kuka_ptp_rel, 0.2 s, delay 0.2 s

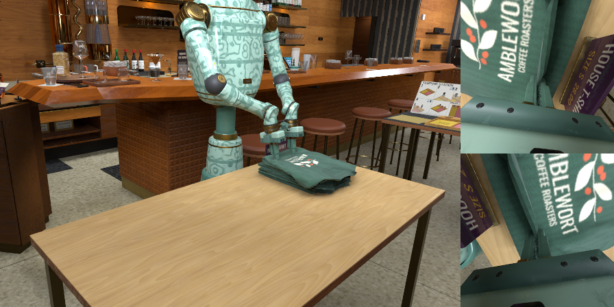R joints 34 6 -89 68 44 -71 7, 334 7 81, 22 7 -97, 98 1 22, 6. L joints 8 21 -48 85 36 -76 -24, 328 139 81, 20 -7 -98, -98 0 -20, 5. Torso joints 596. Base. Camera 1349 -1267 597, -69 66 -30, 69 72 3

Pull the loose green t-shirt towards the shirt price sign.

R: PTP_REL {A1 1.00, A2 0.78, A3 0.72, A4 2.23, A5 0.42, A6 -1.85, A7 0.65}
R: GRIP(4.4)
L: PTP_REL {A1 0.17, A2 0.69, A3 0.59, A4 2.50, A5 0.46, A6 -1.70, A7 0.76}
L: GRIP(1.9)
